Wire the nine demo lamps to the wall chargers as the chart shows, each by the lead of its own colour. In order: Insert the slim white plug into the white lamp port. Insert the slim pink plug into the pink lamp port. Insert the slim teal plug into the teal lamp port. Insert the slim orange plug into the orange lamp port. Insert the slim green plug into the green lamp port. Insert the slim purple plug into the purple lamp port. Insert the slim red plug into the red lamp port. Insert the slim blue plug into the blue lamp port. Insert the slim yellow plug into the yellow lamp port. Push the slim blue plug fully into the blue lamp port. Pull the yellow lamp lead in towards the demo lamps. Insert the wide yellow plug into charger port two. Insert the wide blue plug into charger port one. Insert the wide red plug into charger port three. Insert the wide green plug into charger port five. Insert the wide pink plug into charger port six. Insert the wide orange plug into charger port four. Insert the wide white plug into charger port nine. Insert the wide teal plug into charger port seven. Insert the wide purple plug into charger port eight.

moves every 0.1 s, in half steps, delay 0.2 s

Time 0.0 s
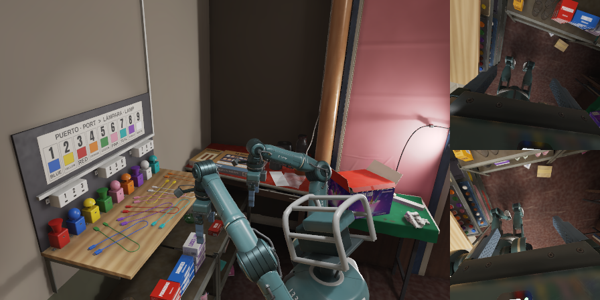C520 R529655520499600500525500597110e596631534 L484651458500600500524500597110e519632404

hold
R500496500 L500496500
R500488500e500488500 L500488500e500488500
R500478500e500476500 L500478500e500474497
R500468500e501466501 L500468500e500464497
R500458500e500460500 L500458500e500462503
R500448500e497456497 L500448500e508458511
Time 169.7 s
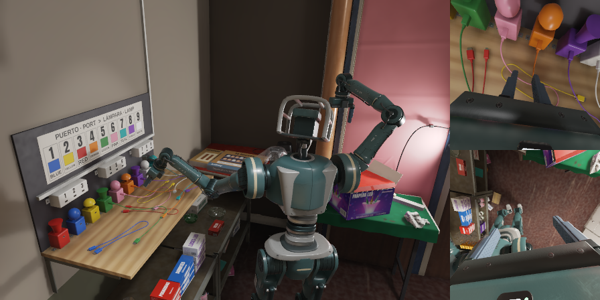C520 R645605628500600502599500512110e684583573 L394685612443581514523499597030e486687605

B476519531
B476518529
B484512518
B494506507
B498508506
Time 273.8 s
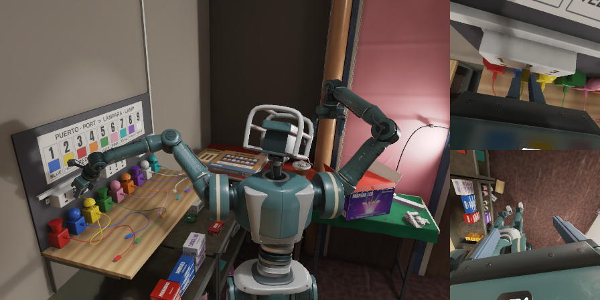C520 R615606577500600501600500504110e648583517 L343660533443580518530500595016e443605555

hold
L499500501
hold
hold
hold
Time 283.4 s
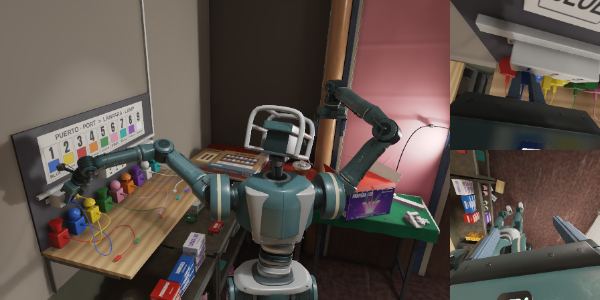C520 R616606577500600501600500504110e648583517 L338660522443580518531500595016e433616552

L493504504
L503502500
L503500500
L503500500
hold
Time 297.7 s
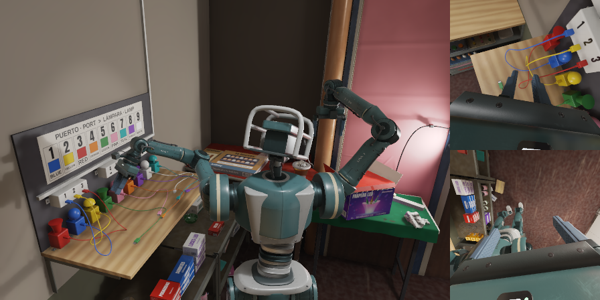C520 R615606577500600501600500504110e648583517 L386652527457581460431500573030e469639583

L543520484501464499500
L543540484501464499500
L543562484501464499500e514548503
L538582485500468500500e521556502
L533594488499472499500
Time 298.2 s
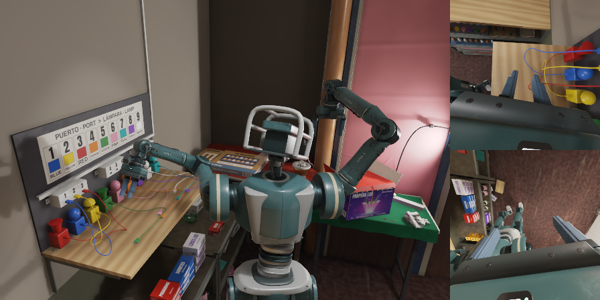C520 R615606577500600501600500504110e648583517 L398656523474582449411500545030e471648584

L523598492500482497500
L513594496501490499500
L504570499
L501544499
L501522501
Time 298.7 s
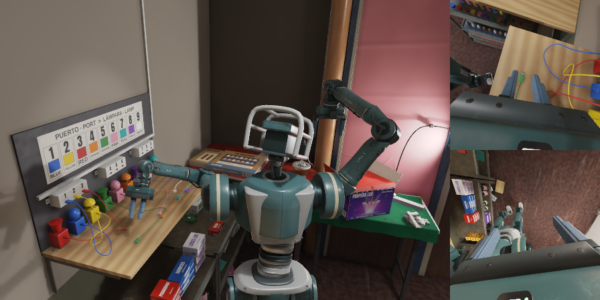C520 R615606577500600501600500504110e648583517 L406681520486582444403500525030e476664583

hold
hold
hold
hold
hold
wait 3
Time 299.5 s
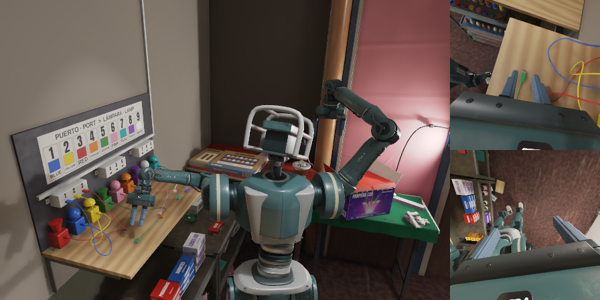C520 R615606577500600501600500504110e648583517 L406687520486582445403500525030e478667582

L499526499497504500500
L497552497496506501500
L497562497494508503500
L499560499496508501500
L500550497
L500538497
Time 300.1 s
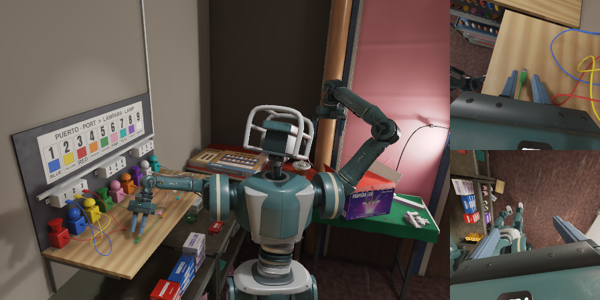C520 R615606577500600501600500504110e648583517 L405697520482580443404500530030e481673581

L499520499
hold
L500500500
L500500500500500500470
hold
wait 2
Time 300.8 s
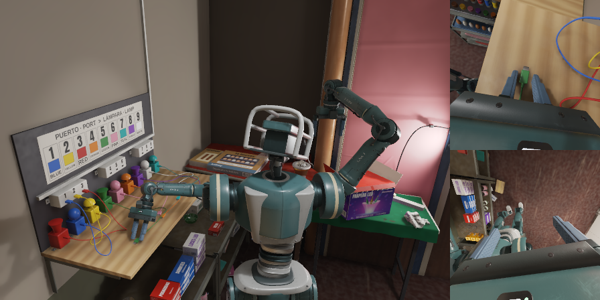C520 R615606577500600501600500504110e648583517 L405704519482580443405500531030e483678579

hold
hold
hold
hold
hold
hold
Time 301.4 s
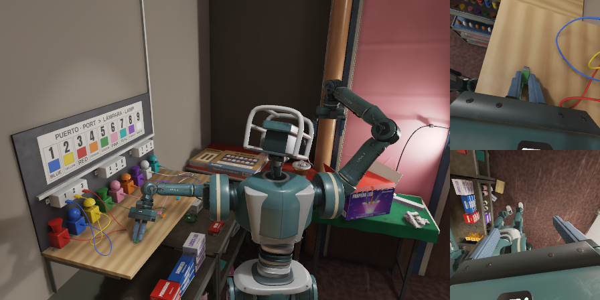C520 R615606577500600501600500504110e648583517 L405704519482580443405500531016e483678579

L497472506500504500500
L494444514500510500500e500466514
L488442534501520501500
L481452552500530500500
L475460563499536501500
L473466567500538500500
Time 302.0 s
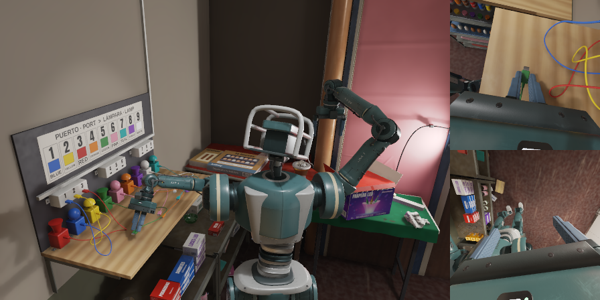C520 R615606577500600501600500504110e648583517 L403694524475580445409500541016e483672581

L476468567500538500500
L476468567500540500500
L475466569500540500500
L476466570501540501500
L477468569501538501500
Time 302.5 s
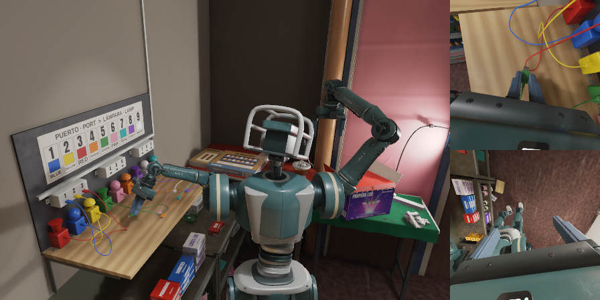C520 R615606577500600501600500504110e648583517 L396684542458580457429501570016e488666583

L477468569500538500500
L476466570500540500500
L476466570501540499500e501460507
L477466569501540499500
L477466569501540501500
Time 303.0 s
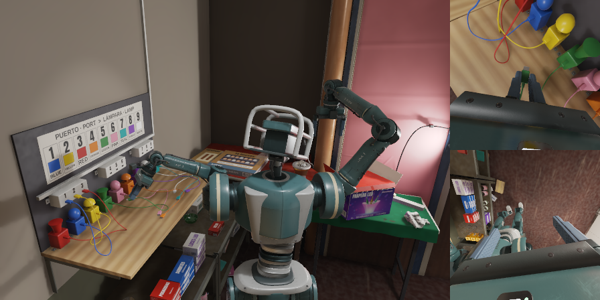C520 R615606577500600501600500504110e648583517 L390675561445580475459501591016e490660585

L479466570501538501500
L479468570500538500500
L479468570500540500500
L480468569501540501500
L482468568503538500500
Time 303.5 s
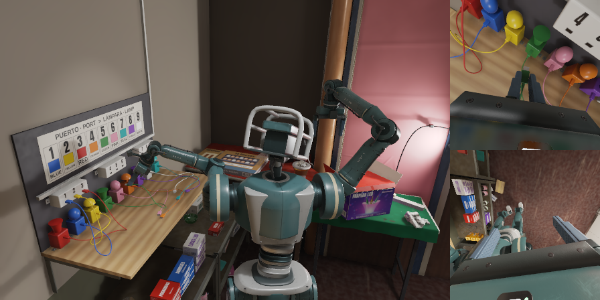C520 R615606577500600501600500504110e648583517 L383666580440580496494501600016e488650586

L480472566501536499500
L472478560500530500500
L465486553500524500500
L463498536501514501500
L466508519501506501500
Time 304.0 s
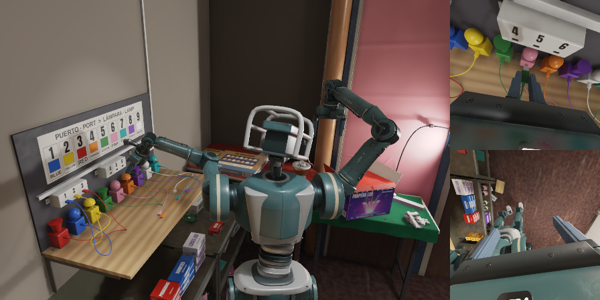C520 R615606577500600501600500504110e648583517 L377659598442580515526501596016e481642585

L479508507
hold
hold
hold
hold
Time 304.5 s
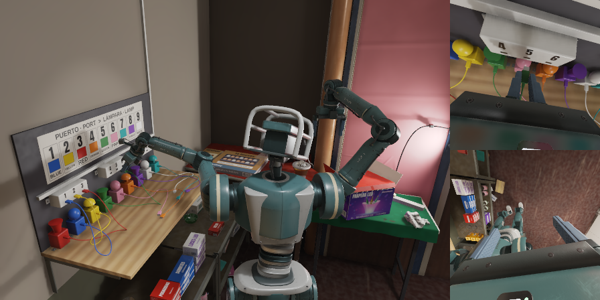C520 R615606577500600501600500504110e648583517 L371660601442580518531500595016e474641584

hold
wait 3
L490492501e492486497
L482486501
L483490500
L490498501
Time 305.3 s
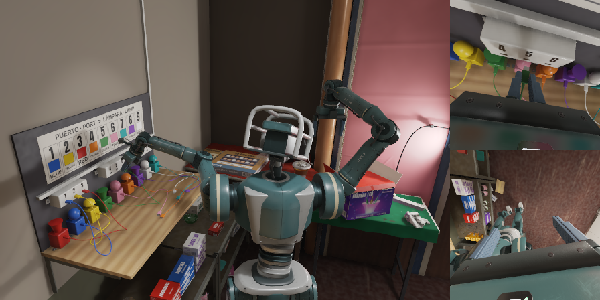C520 R615606577500600501600500504110e648583517 L370659601442580518531500595016e473640584

L493500504
L493500504
L493502501
L492502500
L489504503
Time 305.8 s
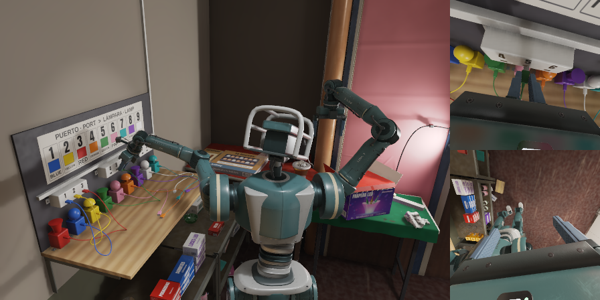C520 R615606577500600501600500504110e648583517 L367658602442580518531500595016e470639583

L486504505
L481504507
L480506508
L477508508
L477508508
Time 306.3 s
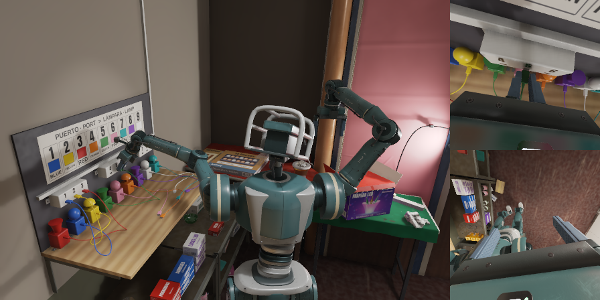C520 R616606576500600501600500504110e648583517 L365658602443581518531501595016e467639582

L481508507
hold
hold
L494504503
L503500500
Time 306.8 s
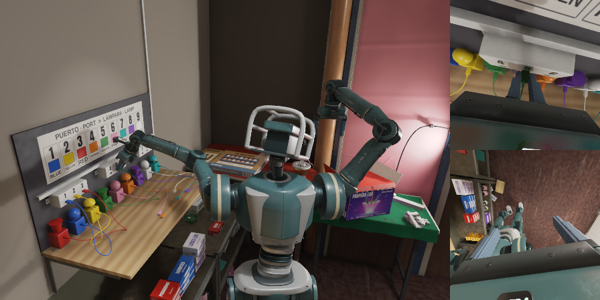C520 R616606576500600501600500504110e648583517 L364659602444581518531500595016e465638581

L504500499
L504498499
hold
hold
L504498499500500500514
hold
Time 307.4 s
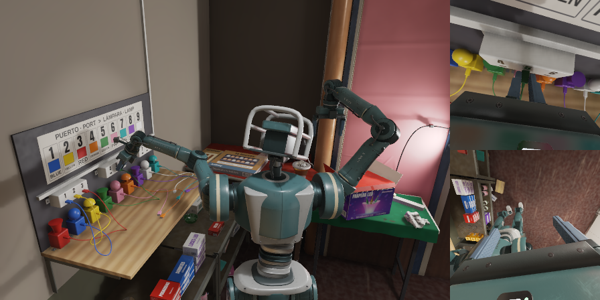C520 R615606577500600501600500504110e648583517 L364659602442580518531500595016e467639582

hold
hold
hold
hold
hold
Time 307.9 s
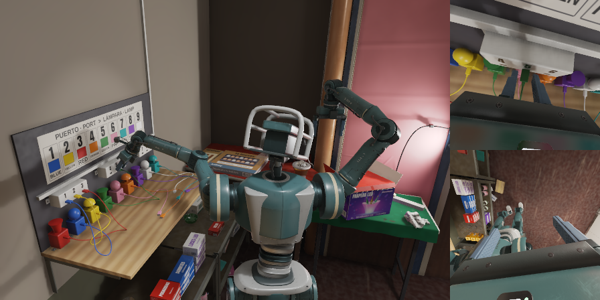C520 R615606577500600501600500504110e648583517 L365658602442580518531500595030e468639582

L511484497
L523470492
L536462488
L544466485
L547480485
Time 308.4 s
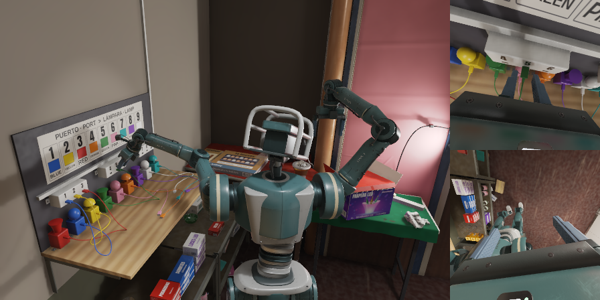C520 R615606577500600501600500504110e648583517 L368654601442579518531500595030e470638583

L543492487
L526500492
hold
hold
hold
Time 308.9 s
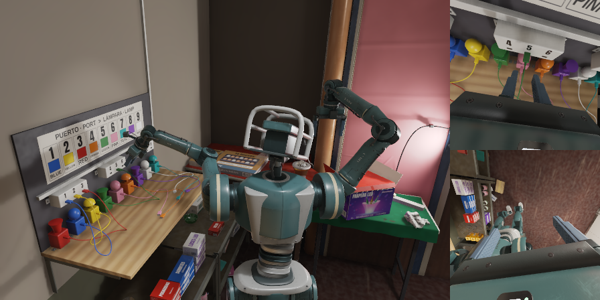C520 R615606577500600501600500504110e648583517 L378650598442579518531500595030e479637584

L500500500
hold
B502498500
B509494500
B518487499
B527480499
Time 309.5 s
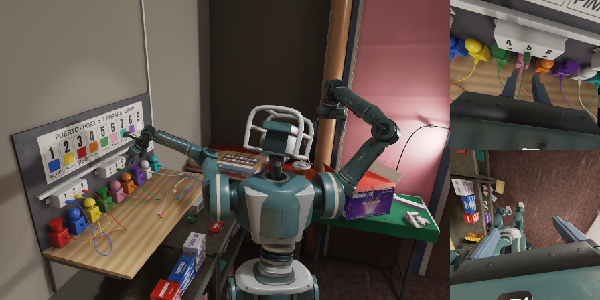C520 R615605577500600501600500504110e648583517 L378650598442580518531500595030e479637585

B534474499
B539470499
B543467499
B545466498
B545466498
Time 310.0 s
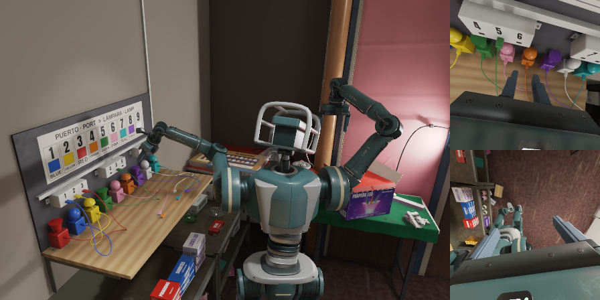C520 R628606594500600501600500504110e659583532 L391650617442580519531500595030e490637600

B542468499
B538472499
B532476499
B525482499
B516488499
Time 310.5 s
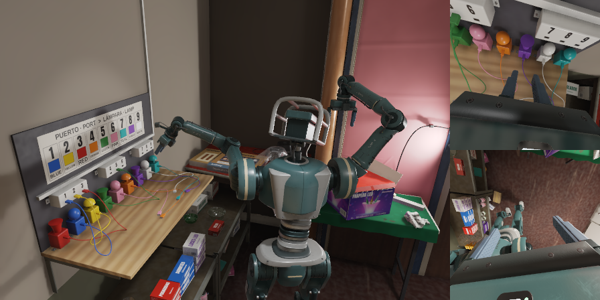C520 R645606618500600501600500503110e676583556 L408650642442579519531500595030e507637625

B507495500
hold
hold
hold
hold
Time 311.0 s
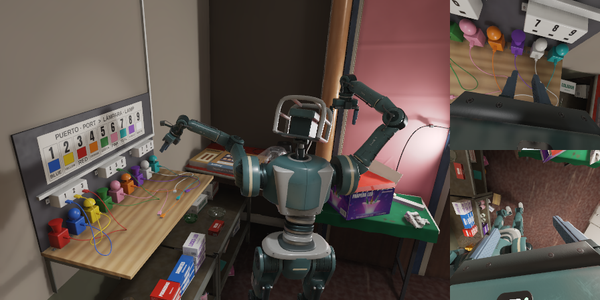C520 R648606623500600501600500503110e681583564 L412650647442580519531500595030e513637633

hold
hold
hold
L500506486500490500500
L501510469500478500500
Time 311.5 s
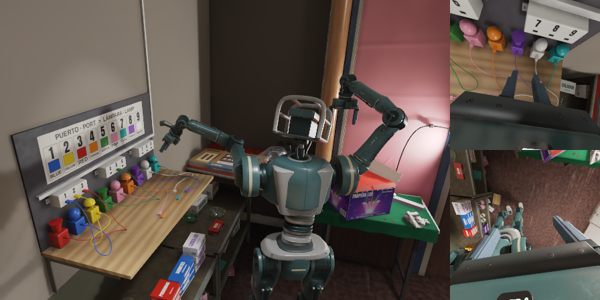C520 R648606623500600501600500503110e681583563 L412650647442580519532500595030e513637633

L499514456500470500500
L501516449500466500500
L501518446499462499500
L501516446499462499500
L501518446499462499500
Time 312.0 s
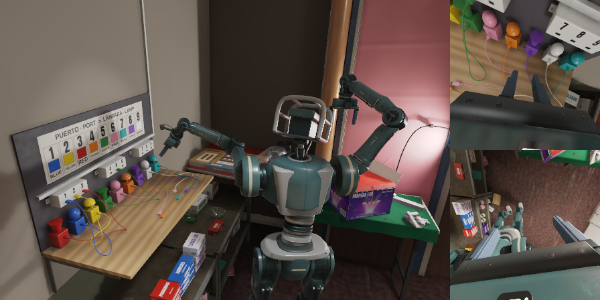C520 R649606624500600501600500503110e681583563 L412654637440580505508500600030e514641633

L501518446500462500500
L503516445500464500500
L504516446500464497500
L505518448500462497500
L502518448500462500500e490512498
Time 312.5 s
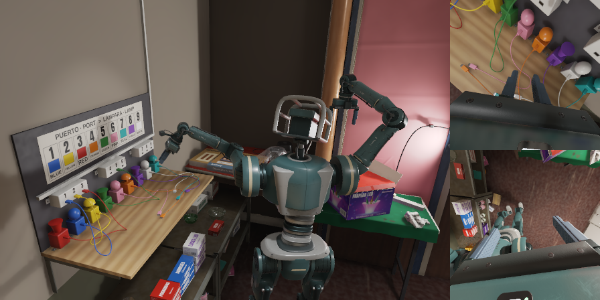C520 R649606624500600501600500503110e681583563 L413658623442580484474500596030e513647633

L504518446500464500500
L505516448499464499500
L505516448499462499500
L504518449500462500500
L505518448500464500500
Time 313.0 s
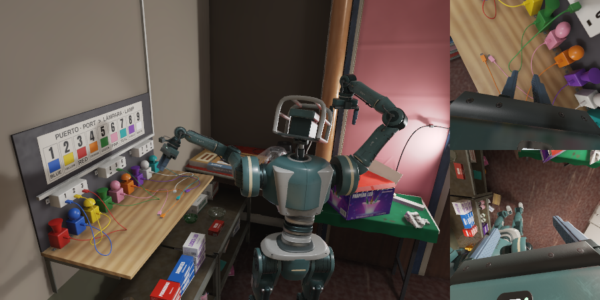C520 R649606624500600501600500503110e681583563 L414663609452581466442500582030e509651633

L505516448501464499500
L507516449501464499500
L507518449500462500500
L507518452500462500500
L507516452500464500500
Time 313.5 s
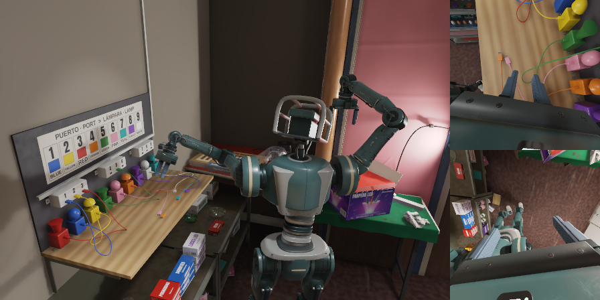C520 R649606624500600501600500503110e681583563 L416668594467581452418500557030e502655631

L507516449500464500500
L508518451501464499500
L507524452501462499500e468504487
L505536453500464500500e473510487
L505558465500472500500
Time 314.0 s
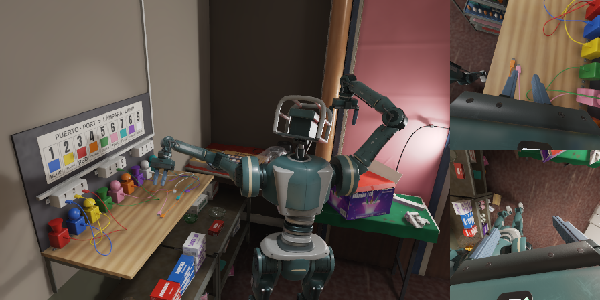C520 R649606624500600501600500503110e681583563 L418673581485582444403500525030e494658628

L505576476500482500500
L503566489
L500544497
L500522500
hold
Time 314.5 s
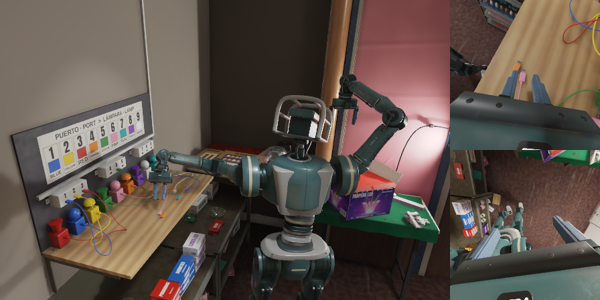C520 R648606624500600501600500503110e681583563 L419688574495582443400500507030e491665625

hold
hold
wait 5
L500522500499498499500
L499544499496496499500
L499554496
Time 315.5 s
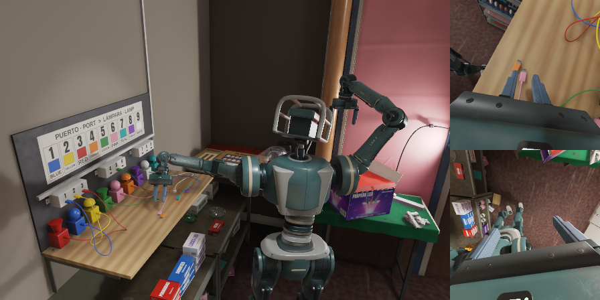C520 R649606624500600501600500503110e681583563 L419690574495582443400499507030e491667624

L497550494497498500500
L499542496497498500500
L500530497
L501516499
hold
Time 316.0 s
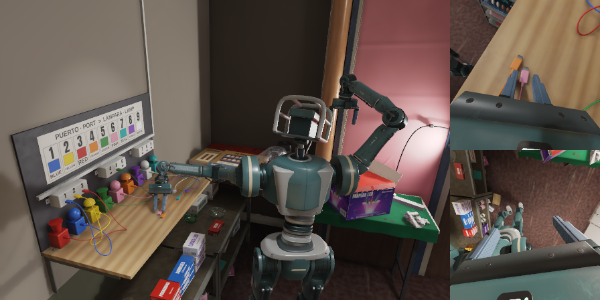C520 R649606624500600501600500503110e681583563 L418703573498580440400501505030e492674622

hold
L499500499500500500470
hold
hold
hold
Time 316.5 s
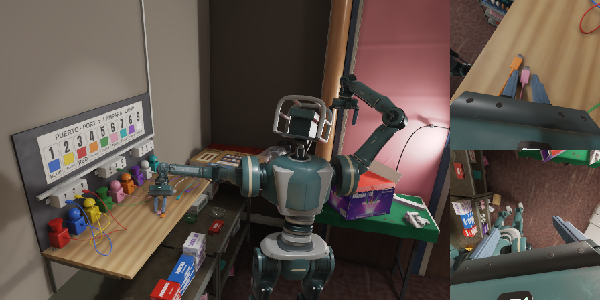C520 R649606624500600501600500503110e681583563 L418704573497580440400500505023e492675622

hold
hold
L506472500500502500500
L516446499500508500500e512474516
L544444494500518500500
L568456487500530500500
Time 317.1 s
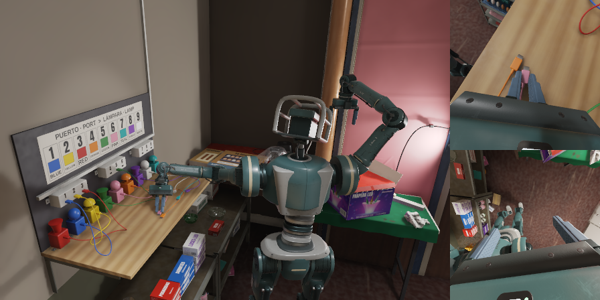C520 R648606624500600501600500503110e681583563 L419702573497580440400501506016e493674622

L569464491500536500500
L557470495500536500500
L538472502499538499500
L520472509499538499500
L505474514499538499500
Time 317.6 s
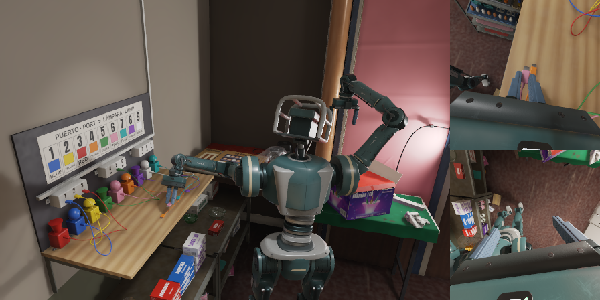C520 R649606624500600501600500503110e681583563 L433690571481580444405500532016e510672629

L497474517500538500500
L494472520500538500500
L493472521500538500500
L490472521500538500500
L485472522501538501500
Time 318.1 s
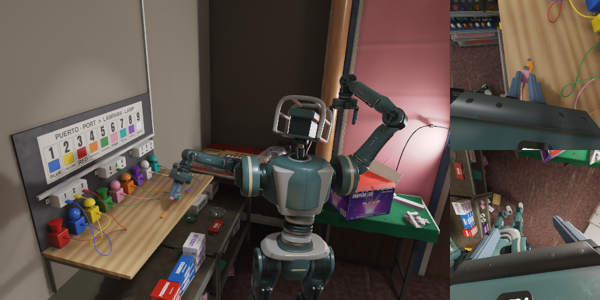C520 R648606624500600501600500503110e681583563 L435683575463580453423501563016e519668631

L478472526501538501500
L470472529500538500500
L463472530500538500500
L458472535500538500500
L454472536500538503500
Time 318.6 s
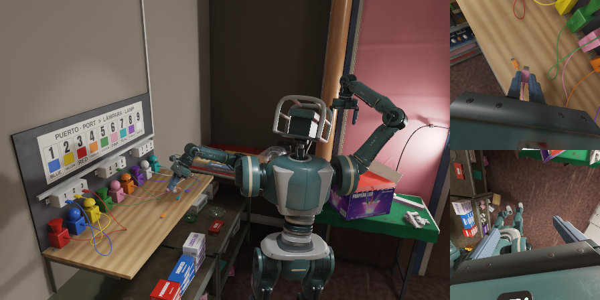C520 R649606624500600501600500503110e681583563 L430675582448580469450501586016e519661633

L453472537501538501500
L450472537501540501500
L445472539500540500500
L436472543500538500500
L426472547501538501500
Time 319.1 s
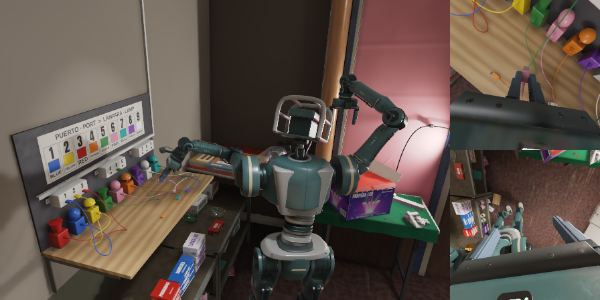C520 R649606624500600501600500503110e681583563 L418667591440580490484500599016e511651633

L414474549501534501500
L406476549501530501500
L407482545501526501500e428464469
L414486541501524501500
L424490537500518503500
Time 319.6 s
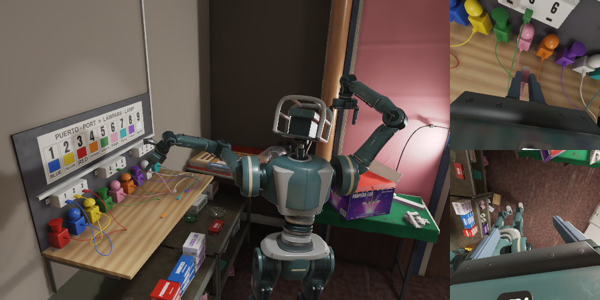C520 R649606624500600501600500503110e681583563 L397660603440580509517501599016e494641628

L432498530500512503500
L446506522501506501500
L462510515
L480506508
hold
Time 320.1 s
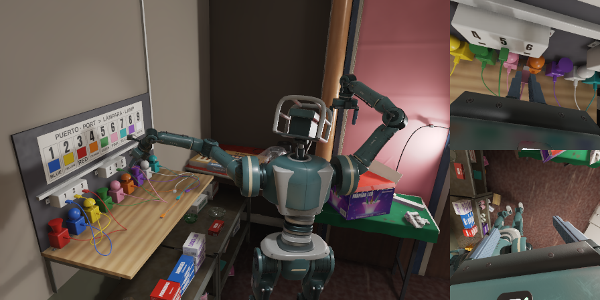C520 R648606624500600501600500503110e681583563 L377659612442579518531501595016e479637620

hold
hold
hold
hold
hold
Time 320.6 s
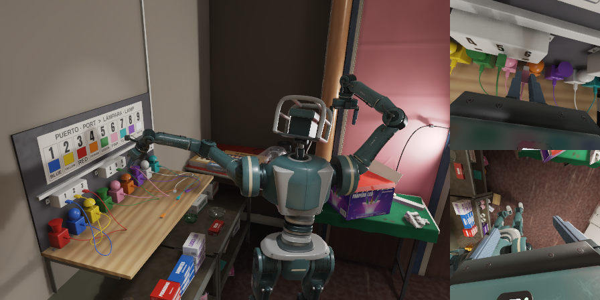C520 R649606624500600501600500503110e681583563 L374660613442579519531501595016e477637619

hold
hold
hold
hold
hold
